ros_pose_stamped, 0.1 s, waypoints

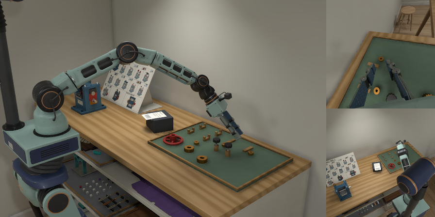R 719 -399 108, 33 -55 -77, -86 -52 1, 39. Base. Camera -521 -1400 830, 59 72 -36, 77 -63 -1
pose: {position: {x: 0.7189, y: -0.3993, z: 0.1075}, orientation: {x: 0.819, y: -0.462, z: 0.295, w: 0.170}}
gripper: {position: 0.0386}
base: {forward: 0.0000, left: 0.0000, turn_left: 0.000}

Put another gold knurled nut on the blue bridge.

pose: {position: {x: 0.7267, y: -0.4134, z: 0.0874}, orientation: {x: 0.817, y: -0.466, z: 0.294, w: 0.167}}
base: {forward: 0.0000, left: 0.0003, turn_left: 0.000}
